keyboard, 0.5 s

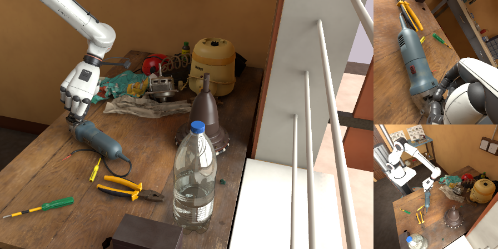R -356 687 1032, -29 96 3, -13 -1 -99, 0, tips 24 54 155, 26 79 157, 9 62 95, -14 58 85, -31 58 76. Base. Camera 1511, 2 56 83, 100 -3 0

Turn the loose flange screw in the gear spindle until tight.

> d1 s1 q32 middle -1 1 8 ring 0 -1 8 little 0 0 4
